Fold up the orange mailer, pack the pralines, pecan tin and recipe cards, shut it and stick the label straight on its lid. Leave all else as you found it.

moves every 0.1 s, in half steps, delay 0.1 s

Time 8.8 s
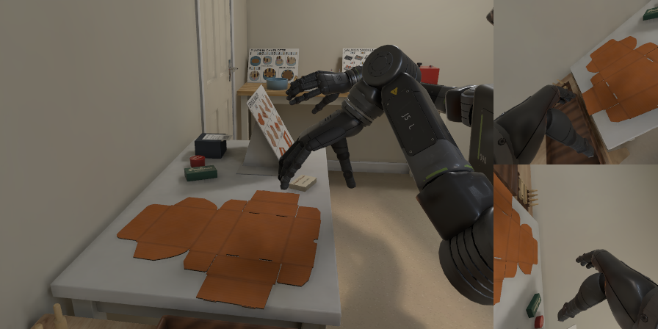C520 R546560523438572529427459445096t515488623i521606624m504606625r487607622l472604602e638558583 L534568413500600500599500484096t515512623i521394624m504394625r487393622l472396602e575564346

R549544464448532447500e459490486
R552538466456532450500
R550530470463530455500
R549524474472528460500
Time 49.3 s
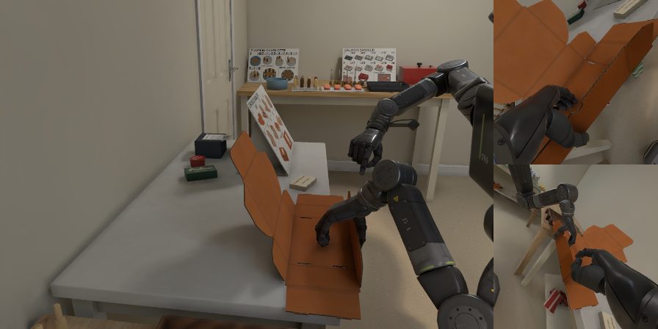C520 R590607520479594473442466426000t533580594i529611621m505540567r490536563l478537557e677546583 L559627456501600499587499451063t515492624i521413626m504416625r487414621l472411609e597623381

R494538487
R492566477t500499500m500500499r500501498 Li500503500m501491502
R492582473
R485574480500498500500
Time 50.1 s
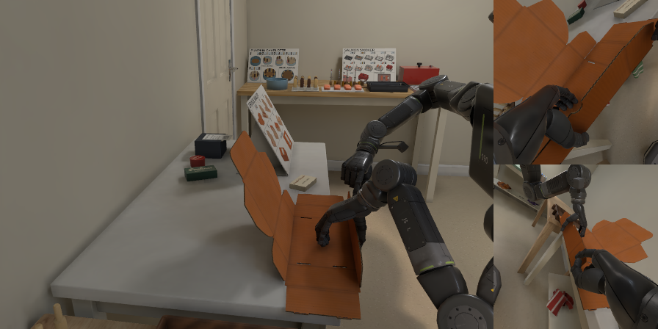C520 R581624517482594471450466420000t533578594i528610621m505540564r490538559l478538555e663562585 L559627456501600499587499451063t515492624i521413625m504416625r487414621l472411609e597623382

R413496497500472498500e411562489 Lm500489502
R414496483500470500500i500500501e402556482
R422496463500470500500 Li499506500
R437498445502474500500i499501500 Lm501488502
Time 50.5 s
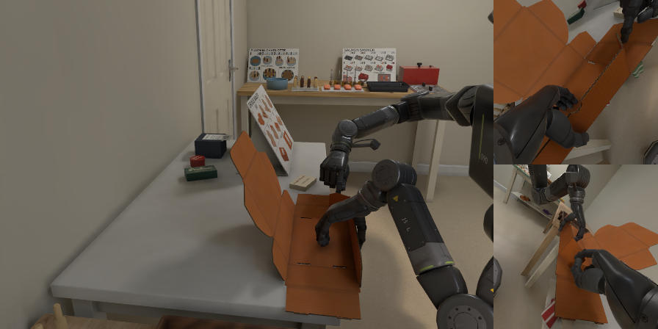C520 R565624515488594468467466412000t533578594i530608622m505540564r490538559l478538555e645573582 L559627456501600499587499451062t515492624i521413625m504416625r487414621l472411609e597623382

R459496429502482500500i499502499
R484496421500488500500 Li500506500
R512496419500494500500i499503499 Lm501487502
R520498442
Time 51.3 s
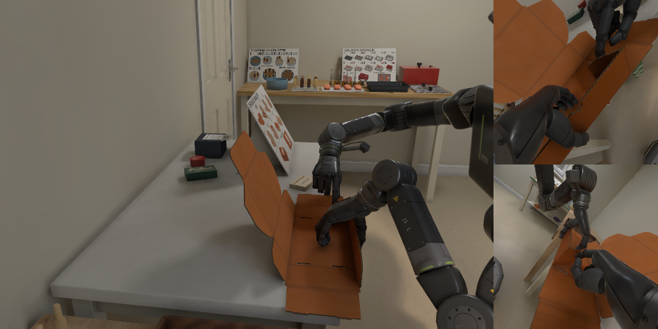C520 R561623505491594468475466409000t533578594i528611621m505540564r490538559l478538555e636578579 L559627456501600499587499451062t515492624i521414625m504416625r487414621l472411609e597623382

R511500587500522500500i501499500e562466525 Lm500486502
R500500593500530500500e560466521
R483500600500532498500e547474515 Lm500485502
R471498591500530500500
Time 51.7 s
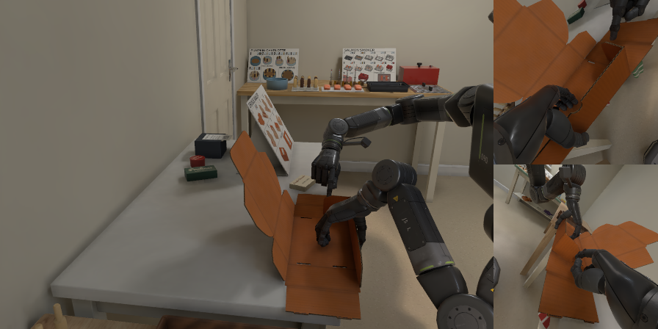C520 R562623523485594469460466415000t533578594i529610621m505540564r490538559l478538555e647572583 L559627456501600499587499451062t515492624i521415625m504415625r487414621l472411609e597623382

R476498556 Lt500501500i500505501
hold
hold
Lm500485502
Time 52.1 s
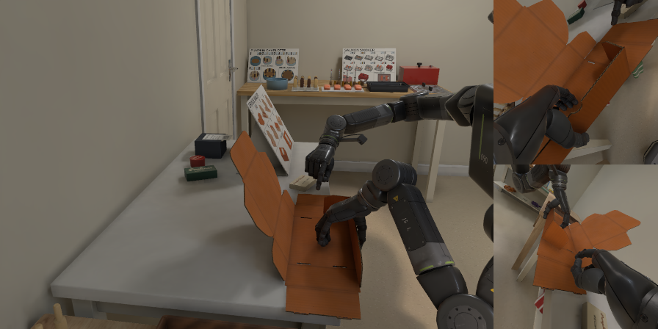C520 R559623531483594470453466418000t533578594i529610621m505540564r490538559l478538555e649571583 L559627456501600499587499451063t515492624i521415626m504414625r487414621l472411609e597623382

R496500499
R472504504500504500500 Li500504500
R443510511500508500500 Lt500499500
R420516516500510498500
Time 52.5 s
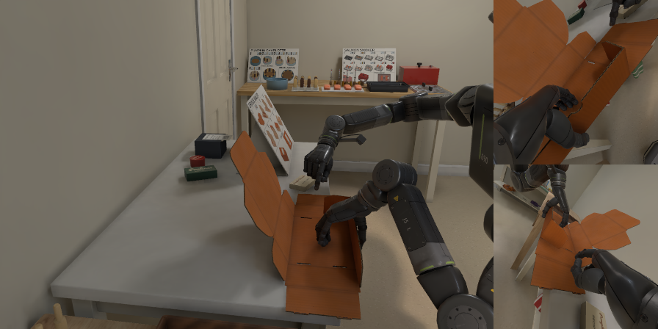C520 R555623532482594471452466419000t533578594i529610621m505540564r490538559l478538555e646573582 L560627456501600499587499451063t515493624i521415626m504414625r487414621l472411609e597623382

R416516519500512498500 Lm500486502
R416516519502512500500
R418514516502512502500 Li500503500
R432516494502510500500e448512477
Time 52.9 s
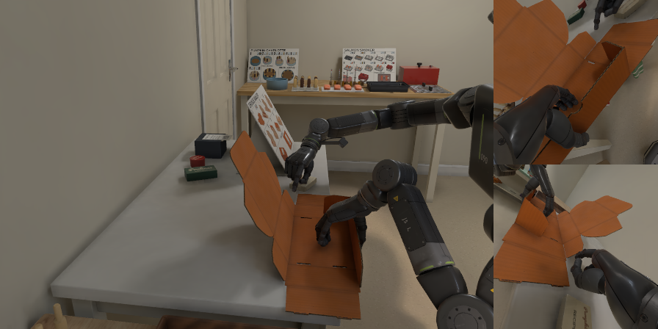C520 R539627536481594472446466423000t533578594i529610621m505540564r490538559l478538555e634579578 L560627456501600499587499451062t515492624i521415626m504414625r487414621l472411609e597623382

R451514467500510500500 Lm500487502
R481504444 Li501503499
R507492438 Lm500486501
R529480453500494500500 Li501502500
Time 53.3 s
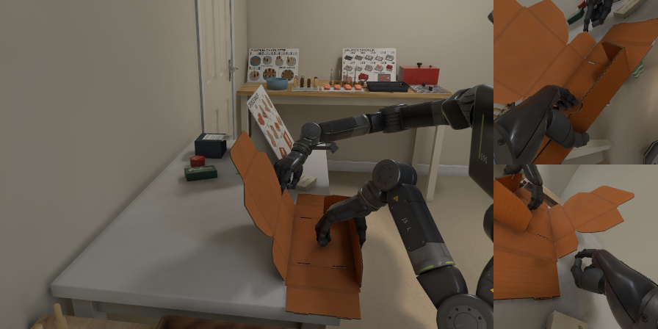C520 R534627528480594473442466426000t533578594i529610621m505540564r490538559l478538555e629579576 L560627456501600499587499451061t515492624i521418625m504414625r487414621l472411609e597623382

R544476473500488500500 Li500498501
R552480482500486500500 Li500497501m500487502
R553486478500488500500 Li500496500
R548492469 Li500495500m500488502
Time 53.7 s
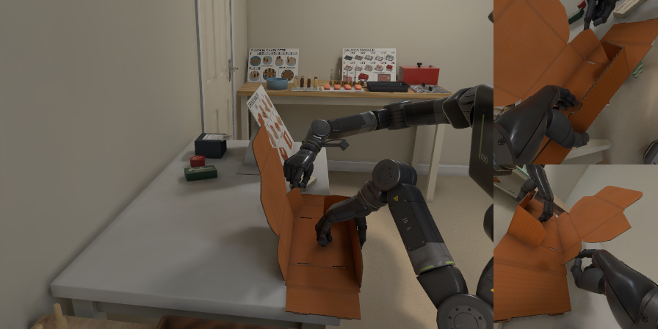C520 R543624523481594472448466421000t533578594i528610621m505540564r490538559l478538555e635577579 L560627456501600499587499451062t515492624i521418625m504413625r487414621l472411609e598623382

R542494459500498500500 Lm500489502
R533496451500506498500i501500500e518480511 Li500495500
R522494444500514498500 Li499495500m500490502
R507490440500524500500 Li499494500
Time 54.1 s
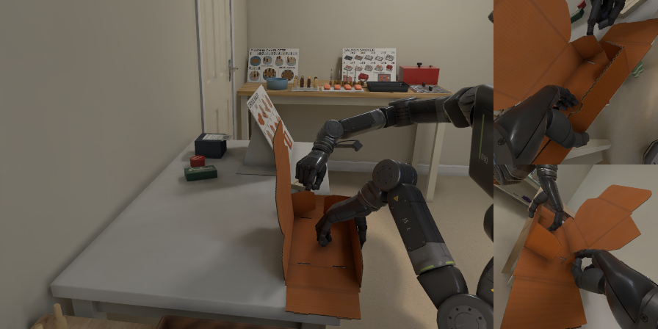C520 R550623514481594473445467423000t533578594i528609622m505540564r490538559l478538555e639574581 L560627456501600499587499451063t515492624i521416625m504413625r487414621l472411609e597623382

R497490438500528500500i502501500
R487492437500528500500 Li500496500m500491502
R479494438500526500500
R479496457498520500500i501502499
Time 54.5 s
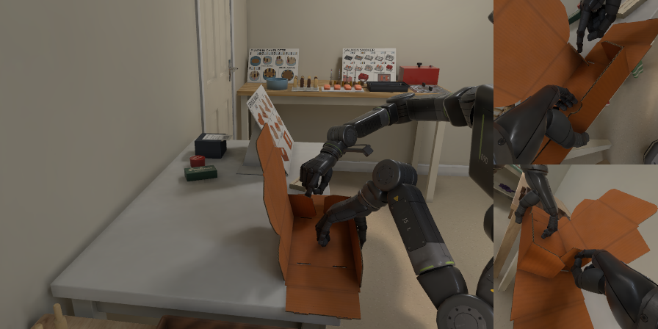C520 R549621503476594477433467434000t533578594i529609622m505540564r490538559l478538555e634572580 L560627456501600499587499451064t515492624i520413625m504413625r487414621l472411609e597623382

Li501499500m501492502
R493502497i500502499
Li501500500
Lm500493503
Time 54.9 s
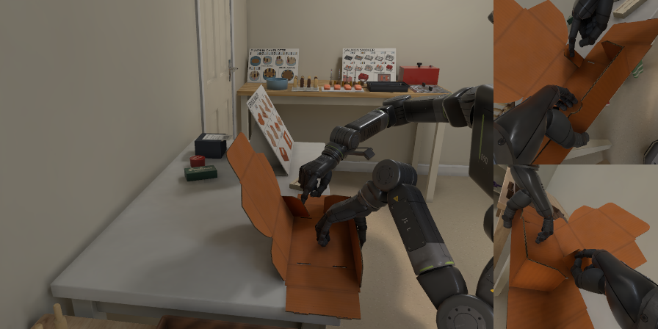C520 R548621501475594477430466438000t533578594i529610621m505540564r490538559l478538555e633573579 L560627456501600499587499451064t515492624i521413625m504413625r487414621l472411609e597623382

Lt499499500
hold
R496502501i499500500 Li500501500
Lm500493503
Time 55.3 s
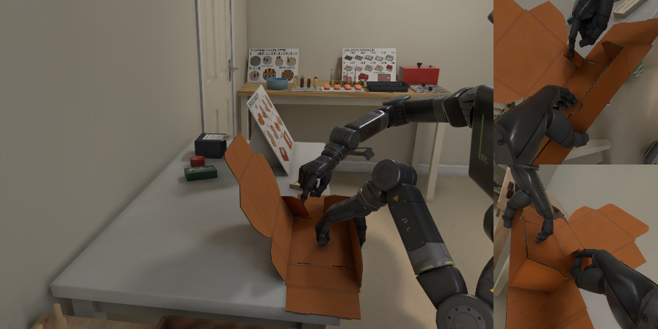C520 R547621501475594477430466438000t533578594i529611621m505540564r490538559l478538555e633574579 L559627456500600499587499451063t514492624i521413625m504414625r487414621l472411609e597623382

hold
Ri500499500 Li500501500
Lt501500500
hold
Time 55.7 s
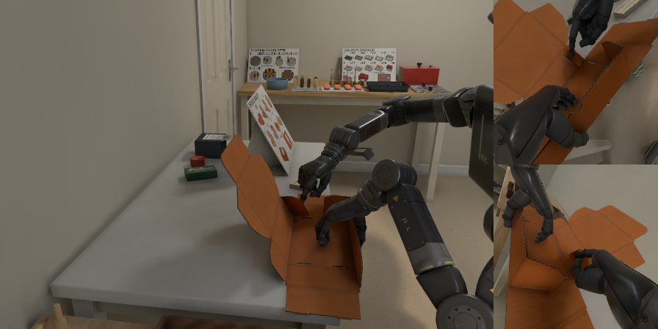C520 R547621501475594477430466438000t533578594i529610621m505540564r490538559l478538555e633574579 L559627456500600499587499451063t514492624i521414625m504414625r487414621l472411609e597623382

hold
hold
Re503518495
Re509534493 Lm500493502
Re513548490
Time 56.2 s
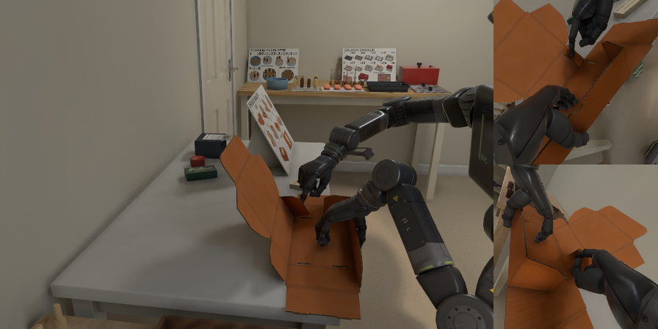C520 R547621501475594477430466438000t533578594i529609621m505540564r490538559l478538555e634576578 L559627456500600499587499451063t515492624i521414625m504414625r487414621l472411609e597623382

Ri500500501e512548488
Re512550484 Lm500494503
Re511552482 Li500501500
Ri500501499e511554478
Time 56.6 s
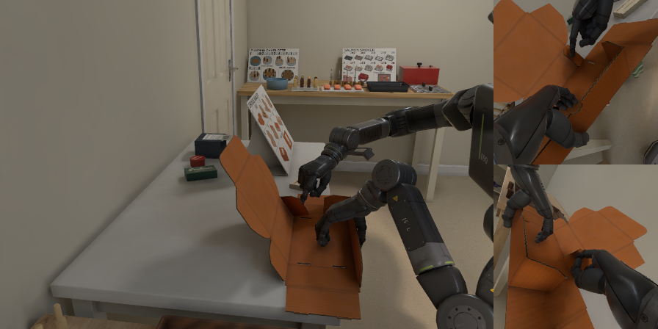C520 R547621501475594477430466438000t533578594i528609622m505540564r490538559l478538555e636586576 L559627456501600499587499451063t515492624i521414625m504414625r487414621l472411609e597623382

Ri500500499e511558476
R496500499502500500500i500501499e510558472
Re509560466
Ri501502500e508562462
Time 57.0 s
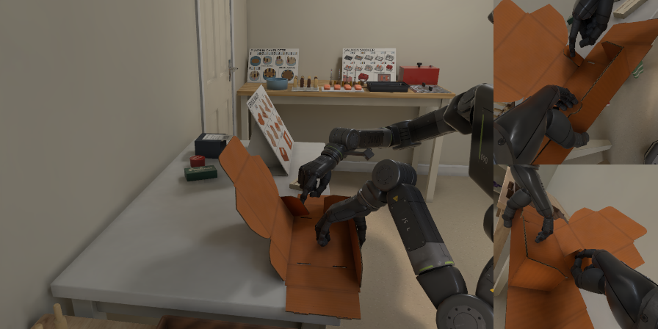C520 R547621501475594478430466437000t533578594i528609621m505540564r490538559l478538555e638597571 L559627456500600499587499451063t515492624i521415625m504414625r487414621l472411609e597623382

R499500504e511556464
R506500529500492500500e519524489
R511496559500486500500i500501499e529486518
R510494579500486500500i500502499
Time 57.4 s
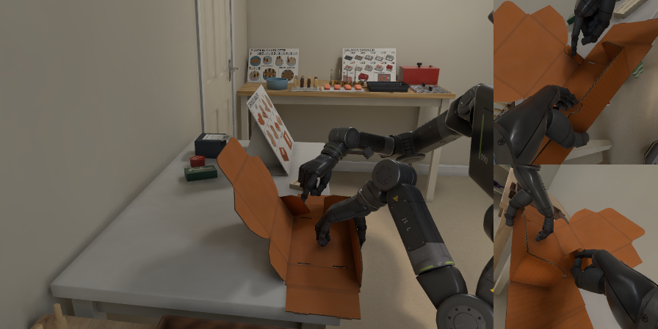C520 R549621506475594476433466434000t533578594i529611621m505540564r490538559l478538555e642602568 L559627456500600499587499451063t515492624i521415625m504414625r487414621l472411609e597623382

R512492583498492502500i500499500
R535488574493504507500
R562484563488514512500
R573484544486520516500
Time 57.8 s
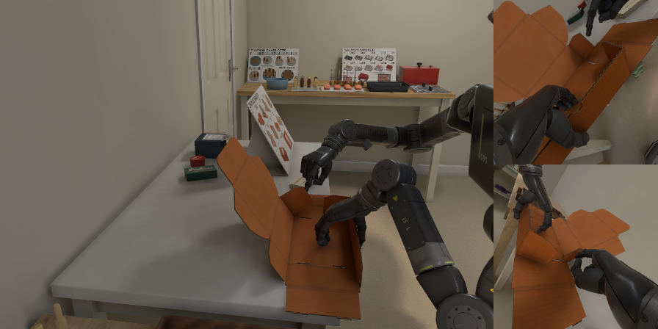C520 R555618521471592473434460436000t533578594i529610621m505540564r490538559l478538555e656594575 L559627456500600499587499451062t515492624i521415625m504414625r487414621l472411609e597623382

R567490526489522518500
R556496512491522518500e597446514 Lm500494502
R551502504489524520500e591460500
R548506499489524522500e591488484
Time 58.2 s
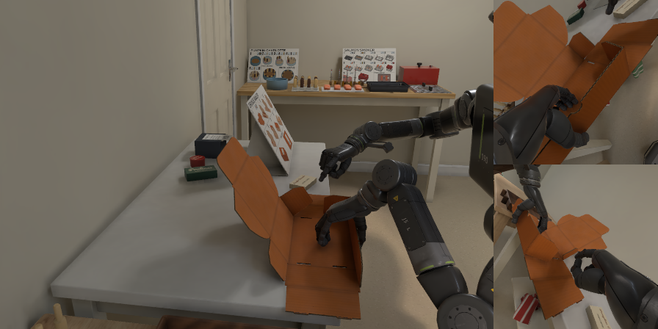C520 R567616524455585472432447450000t533578594i529610621m505540564r490538559l478538555e676584578 L559627456501600499587499451063t515492624i521415625m504414625r487414621l472411609e597623382

R547510493489526524500
R547512489490528526500
R546514485490530526500e594542437 Lm500495502
R546514483490530526500e579522446
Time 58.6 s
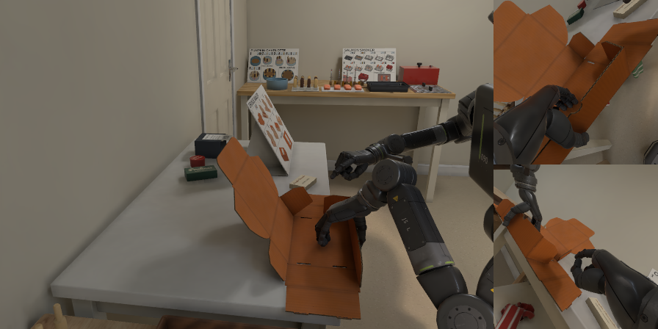C520 R576618523437574476434432467000t533578594i529610621m505540564r490538559l478538555e694590569 L559627456501600499587499451063t515492624i521415625m504414625r487414621l472411609e597623382

R544514481490528526500e561502463
R542516484490530526500e550500466 Lt499500500i499500500
R540516482490528526500 Lm500496502
R539514480490528528500 Lm500496503
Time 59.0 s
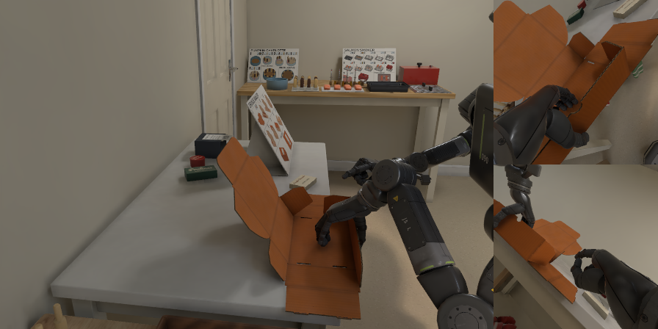C520 R584620520421559485443420484000t533578594i529610621m505540564r490538559l478538555e704591561 L559627456501600499587499451063t515492624i521415625m504414625r487414621l472411609e597623382

R539516480490528528500
R539516480490528526500 Li500500501
R526510486492520517500 Lm500496503
R511504492
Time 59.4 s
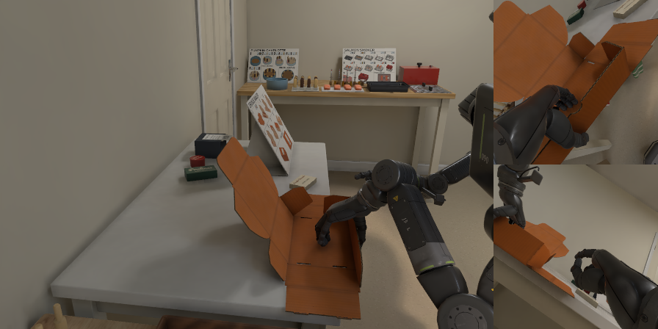C520 R592622517411545497455411498000t533578594i529610621m505540564r490538559l478538555e711596551 L559627456500600499587499451063t514492624i521415626m504414625r487414621l472411609e597623382

Lt501500500
Lm500497502
R496500499
hold
Li500499499
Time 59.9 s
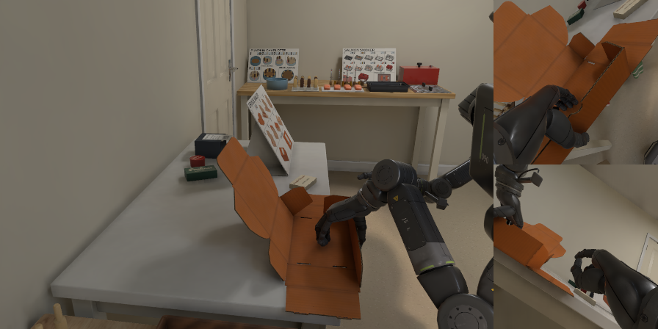C520 R592622517410544498456410498000t533578594i529610621m505540564r490538559l478538555e711597551 L559627456500600499587499451063t515492624i521415626m504414626r487414621l472411609e597623382

R495498497
Li501499499
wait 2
Rt499499502i499500500
Rt499487515i497499501m500498510r500499503l501499500
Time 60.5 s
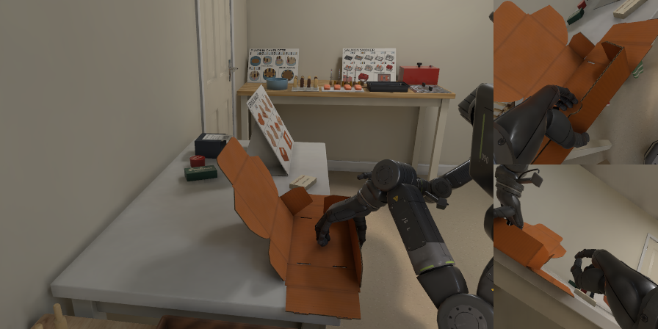C520 R592622517410544498456410498000t533578594i529610621m505540564r490538559l478538555e711597550 L559627456500600499587499451063t515492624i522414625m504414625r487414621l472411609e597623382

Rt494460529i495498502m500508537r500498525l502495511 Lt500499500
Rt489433529i494496502m499536556r498521555l500503537
Rt486431517i495496502m500559549r496558559l496536552
Rt487444502m501558526r497570537l490567537 Lt499499500
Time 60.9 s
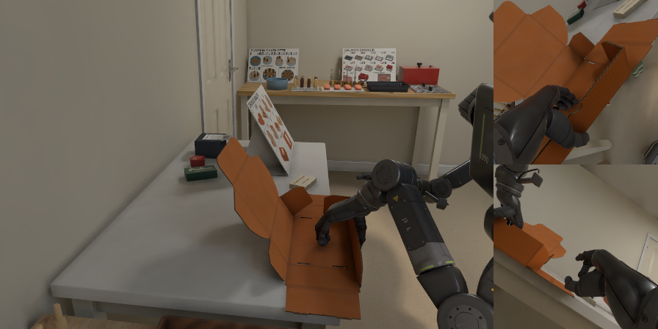C520 R592622517410544498456410498054t524519627i523607623m507569620r488554613l478540592e711597551 L559627456500600499587499451063t515492624i522414625m504414625r487414621l472411609e597623382

Ri498499501m498535506
Rm499516499r501521498l500532496
Rr501507498l501511495 Lt500500501
Rl501507496 Lm501497502
